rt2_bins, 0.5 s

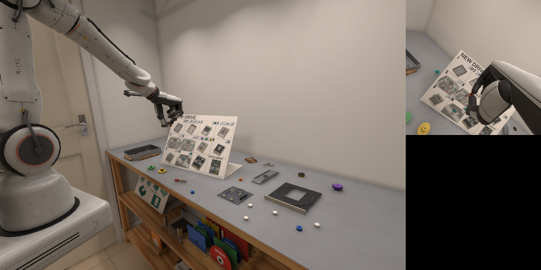R 656 65 238, 23 -1 -97, 97 1 23, 0, tips 25 51 155, 26 79 156, 9 62 96, -14 59 85, -30 58 77. Base. Camera -97 -618 419, 81 54 -23, 54 -84 -7

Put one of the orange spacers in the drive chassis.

0 126 205 108 127 128 137 255 128 128 128 128 128 128 128 128 128 128 128 128 128 128 128 128 128 128
